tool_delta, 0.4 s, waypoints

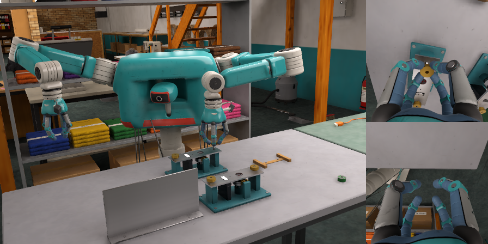R -440 357 1157, 1 100 0, -95 1 31, 34, tips 0 -24 123, 24 0 123, 0 24 123, -24 0 123. L 91 422 1200, 0 100 0, 99 0 -12, 19, tips 0 16 122, 16 0 122, 0 -17 122, -17 0 122. Camera 522, -1 28 96, 100 5 0

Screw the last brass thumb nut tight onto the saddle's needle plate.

R500500500500500500499t500500500i500500500m500500500r499500500 L501500504500500498486t500488493i482500490m500518490r518500490
